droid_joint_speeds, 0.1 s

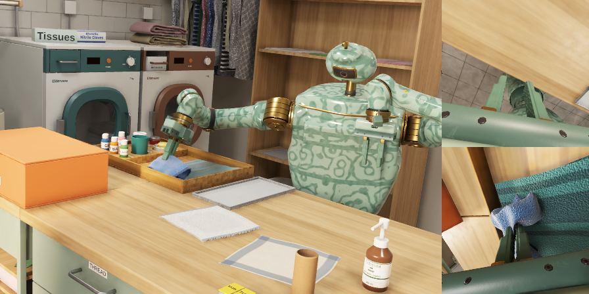R joints 138 117 -105 125 -142 107 -92, 367 -557 72, 42 -18 -89, -80 38 -46, 5. L joints 117 31 -77 111 157 -132 121, 433 107 173, 1 1 -100, -19 -98 -1, 30. Torso joints 228. Base. Camera 2073 133 545, -93 -28 -22, -30 95 8

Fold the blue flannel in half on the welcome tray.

[0.21, 0.42, -0.24, 0.31, -0.24, -0.20, 0.01, 0.96, 0.00, 0.01, 0.00, 0.00, 0.00, 0.00, 0.00, 0.72, 0.000, 0.000, 0.000, 0.00]
